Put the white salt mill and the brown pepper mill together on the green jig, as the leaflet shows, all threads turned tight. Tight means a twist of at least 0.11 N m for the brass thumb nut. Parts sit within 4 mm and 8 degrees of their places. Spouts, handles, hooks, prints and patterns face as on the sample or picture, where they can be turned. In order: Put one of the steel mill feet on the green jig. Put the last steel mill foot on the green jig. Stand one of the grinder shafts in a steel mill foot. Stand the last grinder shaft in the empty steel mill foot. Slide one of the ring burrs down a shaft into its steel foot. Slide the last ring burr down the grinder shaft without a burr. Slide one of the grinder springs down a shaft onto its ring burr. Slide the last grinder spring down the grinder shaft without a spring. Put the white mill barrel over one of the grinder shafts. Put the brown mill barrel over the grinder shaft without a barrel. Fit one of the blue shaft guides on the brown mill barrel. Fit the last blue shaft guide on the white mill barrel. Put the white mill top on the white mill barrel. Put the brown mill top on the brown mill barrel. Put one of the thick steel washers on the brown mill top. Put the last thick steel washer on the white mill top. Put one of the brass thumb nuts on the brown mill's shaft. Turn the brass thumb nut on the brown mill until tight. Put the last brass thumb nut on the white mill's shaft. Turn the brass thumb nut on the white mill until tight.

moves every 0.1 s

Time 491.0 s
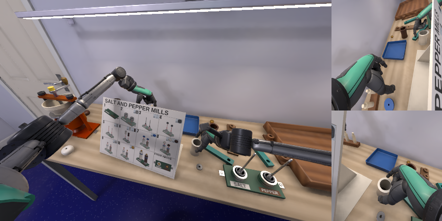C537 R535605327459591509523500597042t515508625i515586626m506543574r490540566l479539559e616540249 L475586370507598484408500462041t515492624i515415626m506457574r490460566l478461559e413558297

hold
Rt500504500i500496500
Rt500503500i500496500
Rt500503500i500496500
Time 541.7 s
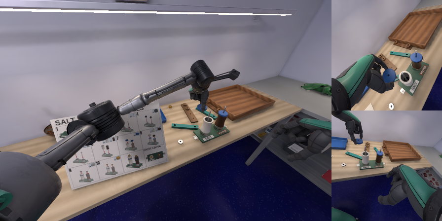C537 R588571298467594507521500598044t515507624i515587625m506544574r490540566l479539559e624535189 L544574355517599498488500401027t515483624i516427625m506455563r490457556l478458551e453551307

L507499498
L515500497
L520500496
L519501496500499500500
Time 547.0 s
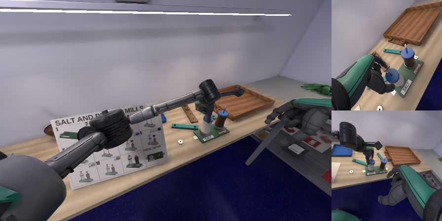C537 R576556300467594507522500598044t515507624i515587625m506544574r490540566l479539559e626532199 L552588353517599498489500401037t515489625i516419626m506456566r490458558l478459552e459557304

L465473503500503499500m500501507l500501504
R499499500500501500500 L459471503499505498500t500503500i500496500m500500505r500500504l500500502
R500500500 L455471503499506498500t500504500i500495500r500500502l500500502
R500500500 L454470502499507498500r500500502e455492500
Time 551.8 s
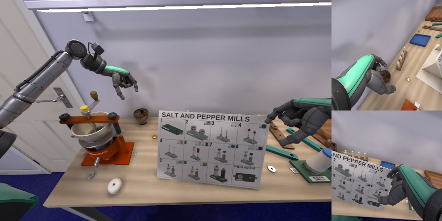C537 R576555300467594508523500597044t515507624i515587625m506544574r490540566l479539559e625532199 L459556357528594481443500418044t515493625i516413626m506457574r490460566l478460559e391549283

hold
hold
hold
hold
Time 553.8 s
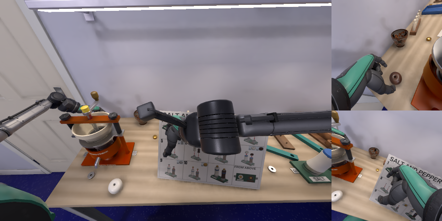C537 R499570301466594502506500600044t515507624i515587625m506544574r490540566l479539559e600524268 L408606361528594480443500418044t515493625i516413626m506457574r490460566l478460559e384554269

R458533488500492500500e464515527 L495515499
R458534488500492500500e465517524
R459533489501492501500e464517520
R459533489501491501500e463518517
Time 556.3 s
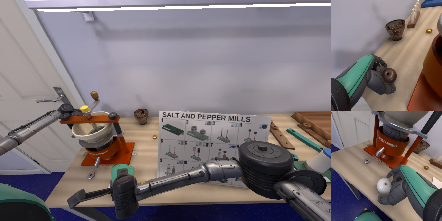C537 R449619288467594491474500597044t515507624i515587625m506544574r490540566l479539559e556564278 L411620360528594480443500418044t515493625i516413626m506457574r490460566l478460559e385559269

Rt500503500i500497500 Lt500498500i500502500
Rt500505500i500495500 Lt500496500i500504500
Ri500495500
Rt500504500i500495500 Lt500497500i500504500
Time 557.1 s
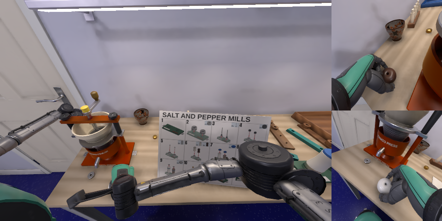C537 R449619288467594491474500597032t515514624i515578625m506544574r490540566l479539559e556564278 L411620359528594480443500418033t515487625i516422626m506457574r490460566l478460559e385559269

Rt500502500i500497500 Lt500496500i500505500
Rt501508499i501492499m500500498r500500498l500500499 Lt500496500i499505500
Rt501514498i502486498m500500497r500500497l500500497 Li500504499
Rt501516498i502485497m500500497 Lt501491499i501509498m500500497r500499498l501500498
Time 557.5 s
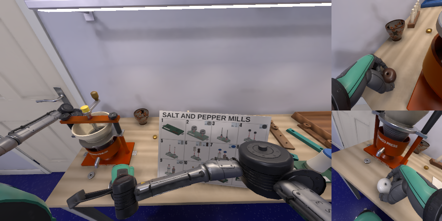C537 R449619288467594491474500597030t515515624i515576625m506544572r490540564l479539558e556564278 L411620359528594480443500418030t515486625i515425626m506457574r490460566l478460559e385559269

Rt501517498i502483497m500500497r500500497l501500497 Lt501485498i502515497r500500497
Rm500500497r500500497 Lt501484497m500500497r500500497l501500497
Rt501517497m500500497r500500497l501501498 Lt501483497i502516497m500500497r500500497
Rm500500497r500500497l500500498 Lm500500497r500500497l501500498
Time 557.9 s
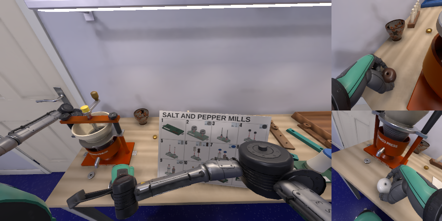C537 R449619288467594491474500597029t515516624i515575625m506544569r490540561l479539555e556564278 L411620359528594480443500418028t515484624i515426625m506457571r490460563l479460557e385559269

Lm500500497r500500497l500500498
Rm500500497r500501497l500500498 Li501517497m500500497r500500497l500500498
hold
R501497500m500500497l500501498 L500497500m500500497r500499497l500499498
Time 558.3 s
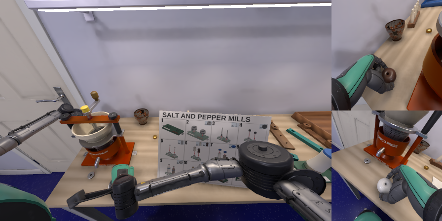C537 R449619288467594491474500597029t515516624i515576625m507544565r491540558l479540553e556564278 L411620359528594480443500418028t515484624i515426625m506457567r490460560l479460554e385559269

R506487501e509506497 L501486500
R514476502500499500500m500501498r499501499l500501499e517504497 L504473501m500500497r500499498l500499498
R528470503e530493500 L508460501500499500500
R540469504500498500500e542484500 L511452501
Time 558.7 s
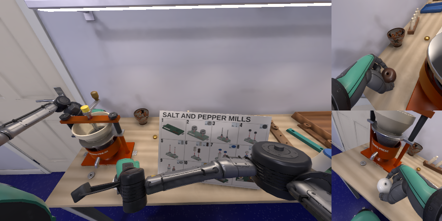C537 R457609289467594491473500596029t515516624i515576625m507545563r490541557l478541551e564564278 L413607360528594480443500418028t515484624i515426626m506457563r490459557l478459552e383554268

R548472505500498500500r500502499l500501499e550482496 L512448501500499500500m500498499r500499499l500499499
R550475505500497500500e553481490 L513448501500499500500
R551477505499497500500e554481484 L515450502500498500500
R551477505499497500500e553478479 L518452503r499499499
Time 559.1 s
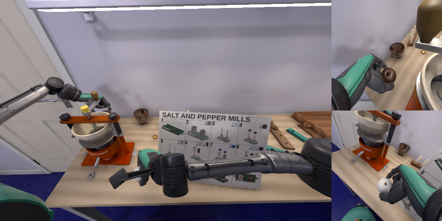C537 R479598291467594490469500595030t515516624i515576625m507545563r490543556l478542550e585556274 L419586361528594481445500416029t515484624i515426626m506455563r490458556l478458551e381548267

R552478505e552477474 L528459504500498499500
R552478505500498499500 L537465505500496499500
R551478506500497499500 L543471506500496500500
R551478506499497500500 L545474507500496500500
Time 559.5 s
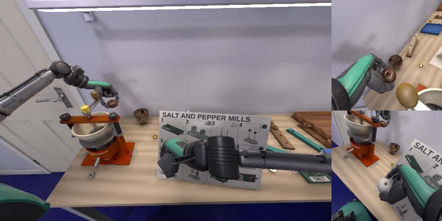C537 R498590293468594489466499594030t515516624i515576625m507545563r490543556l478542550e607547261 L433572363529594483449500414029t515484624i515426626m506455563r490458556l478458551e384548272

R551477506499497500500 L547478507500496499500
R551477505 L547480507500495499500
R551478505500498500500 L548481508500495500500
R551478505500497500500 L549482508500495500500
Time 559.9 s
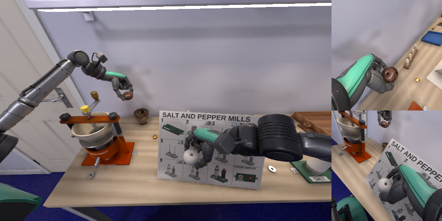C537 R522579295468594488463499593030t515516624i515576625m507545563r490543556l478542550e621539240 L456562366530594484455500411029t515484624i515426626m506455563r490458556l478458551e392551282

R551478506499497500500 L549483507501496500500
R551478506499497500500 L546484507501496500500
R551478505 L538487506500496499500
R551478505500498499500 L527490504500497499500
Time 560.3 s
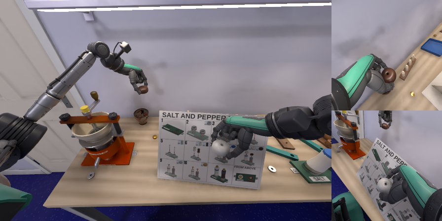C537 R544570298468594487460499592030t515516624i515576625m507545563r490543556l478542550e626535221 L474556369532594487460500408029t515484624i515426626m506455563r490458556l478458551e402551292

R551477505500497499500 L514495502
R550477505499497500500 L504498501
R550478505499497500500
R548479505
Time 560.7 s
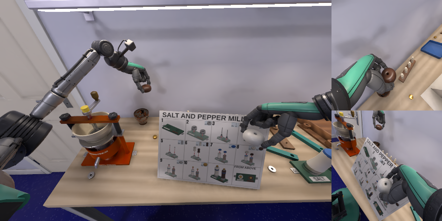C537 R563561300469594485457500590029t515516624i515576625m507545563r490543556l478542550e627534212 L476555370532594487461501408029t515484624i515426626m506455563r490458556l478458551e405551294

R540483504500498499500
R529487502500498499500
R516493501
hold
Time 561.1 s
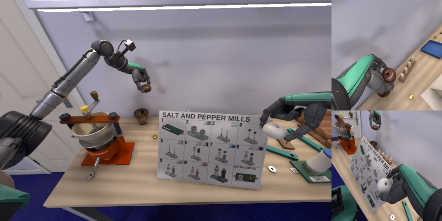C537 R576555301469594485454500589029t515516624i515576625m507545563r490543556l478542550e627533210 L476555369532594487461501408029t515484624i515426626m506455563r490458556l478458551e404551294

hold
hold
Lt500484497r500499500
B500497501
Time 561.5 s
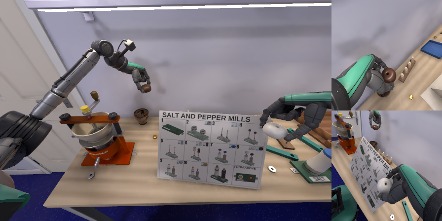C537 R576555301470594485454500589029t515516624i515576625m507545563r490543556l478542550e627533210 L476555369532594487461501408029t515484624i515426626m506455563r490457556l478458551e404551294

B500490503
B500482505
L504499499500500501500 B501475507
R504501499500500501500 B501469509
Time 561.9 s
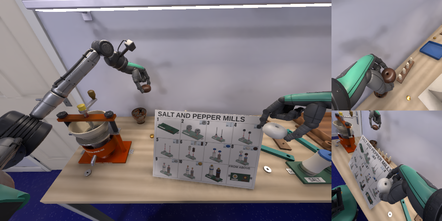C537 R576555301470594485454500589029t515516624i515576625m507545563r490543556l478542550e626533210 L476555369532594487461500408029t514484624i515426626m506455563r490457556l478458551e404551294

B501462511
R501500500 B501457513
B501452515
B502448516
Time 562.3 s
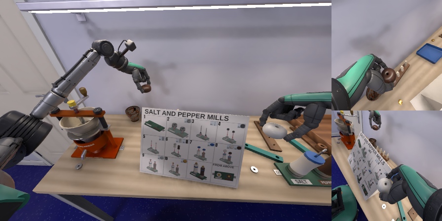C537 R576555301470594485454500589029t515516624i515576625m507545563r490543556l478542550e625533210 L476555369532594487461500408029t514484624i515426626m506455563r490457556l478458551e403551295

B502444516
B502441517
B502440518
B502439518
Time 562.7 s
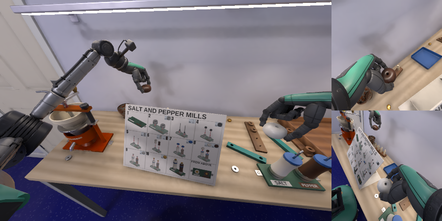C537 R576556301469594485454500589029t515516624i515576625m507545563r490543556l478542550e624533210 L476555370531594487461500408029t514484624i515426626m506455563r490457556l478458551e402551295

B502439518
B502439518
B502441517
B501444516
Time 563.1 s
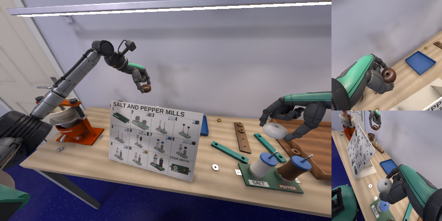C537 R576556301469594485454500589029t515516624i515576625m507545563r490543556l478542550e624533210 L476555369531594487461500408029t514484624i515426626m506455563r490457556l478458551e402551295

B501448515
B501452514
B501457513
B501463512
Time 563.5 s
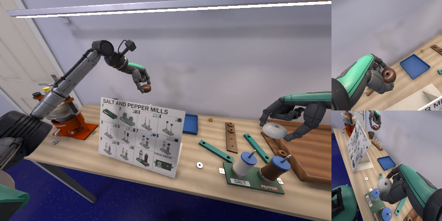C537 R576556301469594485454500589029t515516624i515576625m507545563r490543556l478542550e625533210 L476555370531594487461500408029t514484624i515426626m506455563r490457556l478458551e403551295

B501469509
B501475507
B500482505
B500489503
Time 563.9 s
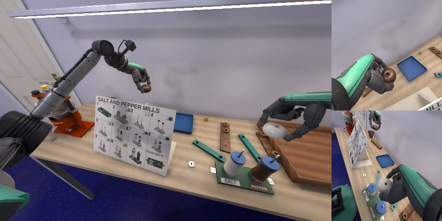C537 R576556301469594485454500589029t515516624i515576625m507545563r490543556l478542550e626533210 L476555369531594487461500408029t514484624i515426626m506455563r490457556l478458551e404551294

Lt502484498
hold
hold
hold
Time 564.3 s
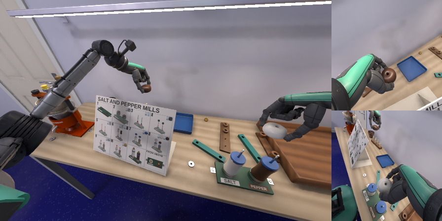C537 R576555301469594485454500589029t515516624i515576625m507545563r490543556l478542550e628533210 L476555369532594487461500408029t514485624i515426625m506455563r490457556l478458551e405551294

hold
L501499499
hold
hold
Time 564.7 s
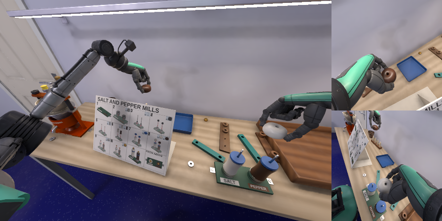C537 R576556301469594485454500589029t515516624i515576625m507545563r490543556l478542550e627533210 L476555369531594487461500408029t515485624i515426625m506455563r490457556l478458551e404551294

R497509502
R494521503
R492531505
R492535506
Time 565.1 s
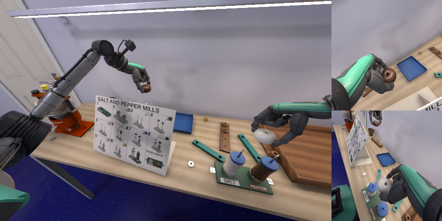C537 R574565303469594484454500589029t515516624i515576625m507545563r490543556l478542550e627534211 L476555369531594487461500408029t515485624i515426625m506455563r490457556l478458551e405551294

R492530505
R494521503
R497511502
hold
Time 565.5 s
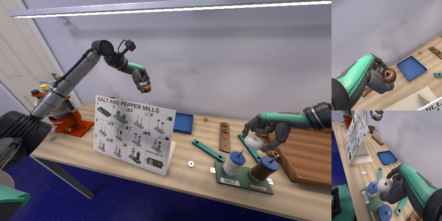C537 R572573304469594485454500589029t515516624i515576625m507545563r490543556l478542550e627536212 L476555369531594487461500408029t515485624i515426625m506455563r490457556l478458551e405551294

hold
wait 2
R493500497
R487501495
R484501493
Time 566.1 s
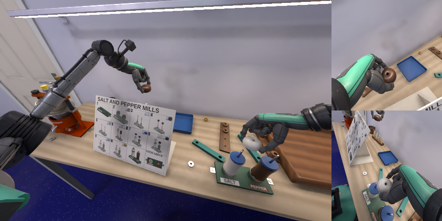C537 R570574303469594485455500589029t515516624i515576625m507545563r490543556l478542550e627536212 L476555369531594487461500408029t515485624i515426626m506455563r490457556l478458551e404551294

R484501493
R486502495
R490504496
R495503498
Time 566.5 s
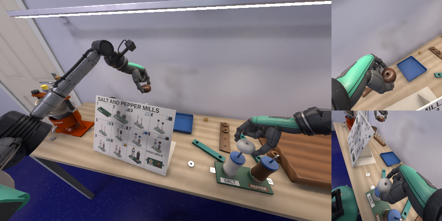C537 R563575301469594485455500589029t515516624i515576625m507545563r490543556l478542550e627536212 L476555369531594487461500408029t515485624i515426625m506455563r490457556l478458551e405551294

hold
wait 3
R500501500
R500503500
R500505499
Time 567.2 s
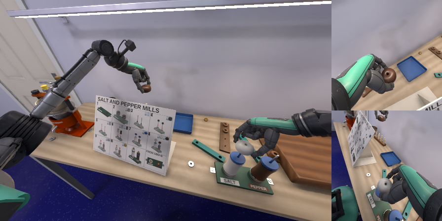C537 R563576301469594485455500589029t515516624i515576625m507545563r490543556l478542550e627536212 L476555369531594487461500408029t515485624i515426625m506455563r490457556l478458551e405551294

R500505499
R500505500
R500505500
R500505500
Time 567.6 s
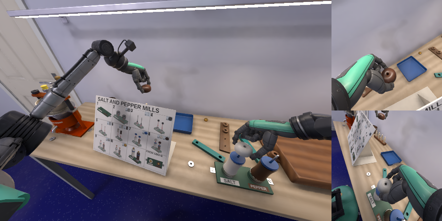C537 R563578301469594484455500589029t515516624i515576625m507545563r490543556l478542550e627537212 L476555369531594487461500408029t515485624i515426625m506455563r490457556l478458551e405551294

R500505500
R500505500
R500505499
R500505499
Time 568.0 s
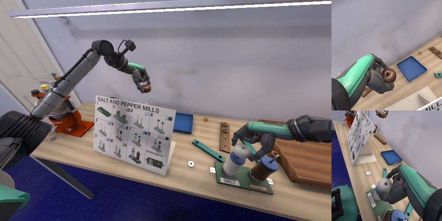C537 R563581301469594484455500589029t515516624i515576625m507545563r490543556l478542550e627537212 L476555369531594487461500408029t515485624i515426625m506455563r490457556l478458551e405551294

R500505500
R500505500
R500505500
R500505499
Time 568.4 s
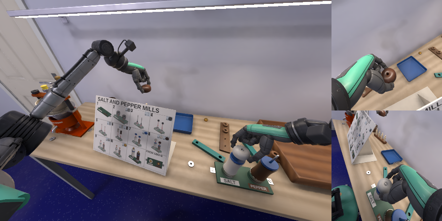C537 R563583301469594485455500589029t515516624i515576625m507545563r490543556l478542550e627537212 L476555369531594487461500408029t515485624i515426625m506455563r490457556l478458551e405551294

R500506499t502516498i501483497
R499506500
R499505500
R500504500
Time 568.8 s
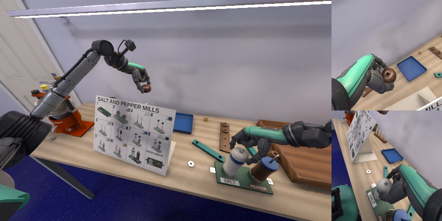C537 R563585301469594484455500589030t517516625i514575625m507545563r490543556l478542550e627538212 L476555369531594487461500408029t515485624i515426625m506455563r490457556l478458551e405551294

R501505500
R500505500
R500505499
R500499499t499517497i502484497
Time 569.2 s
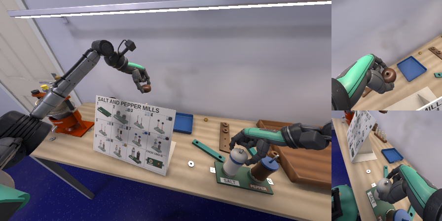C537 R563587301469594485455499589030t517516625i514575625m507545563r490543556l478542550e627538212 L476555369531594487461500408029t515485624i515426625m506455563r490457556l478458551e405551294

hold
hold
R500500500
hold
hold
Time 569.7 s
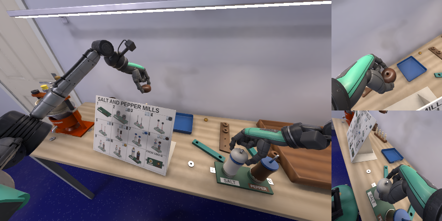C537 R563587301469594485455500589030t516516625i514575625m507545563r490543556l478542550e627538212 L476555369531594487461500408029t515485624i515426625m506455563r490457556l478458551e405551294

Rt500510499i502490499 L511499492
Rt500502500i500498500 L524499483
Rt500499500i500501500 L535500476
Rt500499500i499501500 L541500472
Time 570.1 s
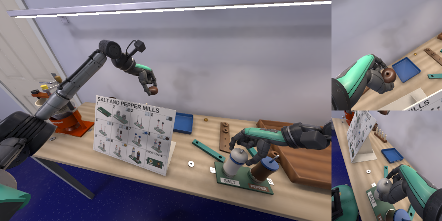C537 R563587301469594485455500589032t516514625i515577626m507545563r490543556l478542550e627538212 L487555362531594487461501408029t515485624i515426625m506455563r490457556l478458551e406552295

Rt500498500i500502500 L544499470
R500498500t500498500i500502500 L544499470
R502488501t500494500i500507500m500499503r500498502l500499502 L544499470
R505476502t499496500i500506500m500499506r500499504l500499503 L544500469
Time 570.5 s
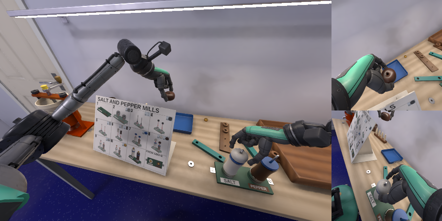C537 R563585301469594485455500589036t516511625i514580626m507545563r490543556l478542551e627538212 L503555350531594487461501408029t515485624i515426625m506455563r490457556l478458551e413553298

R514471505500503498500m500500507r500497504l501498506 L544502469
R523472508500507496500i501501500m500500506r500499506l501499503 L544505470e525501510
R533476511501511494500m500500505r500500504l500500502 L544508470499500500500e526501509
R541480513501514493500t500501500m500499504r500500504l500500502 L543510470
